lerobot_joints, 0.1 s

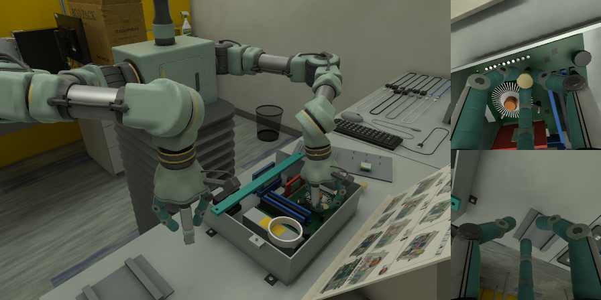R joints 119 49 -116 99 -103 101 -78, 496 -303 185, 0 0 -100, 1 -100 0, 32, tips 0 -24 146, 21 12 147, -21 12 147. L joints 92 17 -99 85 -129 95 -36, 586 63 63, 22 5 -97, 22 -97 0, 18, tips 0 17 146, 17 -7 147, -12 -8 143. Torso joints 310. Base. Camera 840 -519 587, -63 59 -51, 69 72 -2
{"right_j1.pos": 118.9, "right_j2.pos": 49.3, "right_j3.pos": -116.1, "right_j4.pos": 98.9, "right_j5.pos": -103.4, "right_j6.pos": 100.9, "right_j7.pos": -77.5, "right_grip.pos": 23, "right_thumb_x.pos": 0.0, "right_thumb_y.pos": -23.9, "right_thumb_z.pos": 146.2, "right_index_x.pos": 20.8, "right_index_y.pos": 12.0, "right_index_z.pos": 146.6, "right_middle_x.pos": -20.9, "right_middle_y.pos": 12.2, "right_middle_z.pos": 147.1, "left_j1.pos": 91.8, "left_j2.pos": 17.0, "left_j3.pos": -99.4, "left_j4.pos": 85.1, "left_j5.pos": -129.3, "left_j6.pos": 95.0, "left_j7.pos": -35.8, "left_grip.pos": 13, "left_thumb_x.pos": 0.0, "left_thumb_y.pos": 17.0, "left_thumb_z.pos": 146.2, "left_index_x.pos": 17.4, "left_index_y.pos": -7.5, "left_index_z.pos": 146.7, "left_middle_x.pos": -12.2, "left_middle_y.pos": -8.3, "left_middle_z.pos": 143.2, "t1.pos": 309.6, "forward.pos": 0.0, "left.pos": 0.0, "turn_left.pos": 0.0}

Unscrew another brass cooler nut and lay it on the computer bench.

{"right_j1.pos": 119.0, "right_j2.pos": 49.3, "right_j3.pos": -116.2, "right_j4.pos": 98.8, "right_j5.pos": -103.4, "right_j6.pos": 101.0, "right_j7.pos": -77.6, "right_grip.pos": 23, "right_thumb_x.pos": 0.0, "right_thumb_y.pos": -24.0, "right_thumb_z.pos": 146.3, "right_index_x.pos": 20.3, "right_index_y.pos": 12.3, "right_index_z.pos": 146.4, "right_middle_x.pos": -20.7, "right_middle_y.pos": 12.2, "right_middle_z.pos": 147.1, "left_j1.pos": 88.5, "left_j2.pos": 17.7, "left_j3.pos": -94.0, "left_j4.pos": 85.3, "left_j5.pos": -135.2, "left_j6.pos": 99.9, "left_j7.pos": -2.9, "left_grip.pos": 2, "left_thumb_x.pos": 0.0, "left_thumb_y.pos": 1.9, "left_thumb_z.pos": 138.6, "left_index_x.pos": -4.5, "left_index_y.pos": 2.4, "left_index_z.pos": 133.3, "left_middle_x.pos": -0.5, "left_middle_y.pos": 2.4, "left_middle_z.pos": 136.6, "t1.pos": 308.6, "forward.pos": 0.0, "left.pos": 0.0, "turn_left.pos": 0.0}
